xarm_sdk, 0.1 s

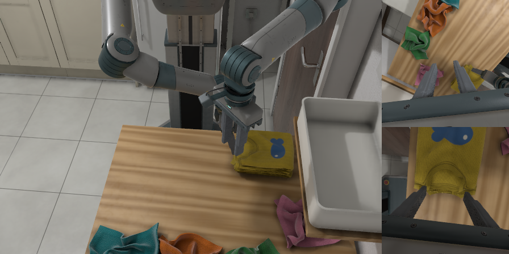R 456 186 96, 2 26 -97, 99 -10 -1, 92. L 735 142 406, -1 0 -100, -80 -60 1, 40. Base. Camera 1392 65 1184, -68 -3 -74, -4 100 -1
right.set_servo_cartesian([456.2, 185.7, 96.5, -179.4, -14.9, 84.0])
right.set_gripper_position(611)
left.set_servo_cartesian([734.6, 142.3, 405.6, 179.7, 0.1, -52.9])
left.set_gripper_position(269)
base.move(0.0, 0.0, 0.0)

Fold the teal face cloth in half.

right.set_servo_cartesian([459.8, 159.6, 132.2, -178.1, -14.7, 78.9])
left.set_servo_cartesian([734.6, 142.1, 405.7, 179.7, 0.1, -52.9])
base.move(0.1, 0.0, 0.0)
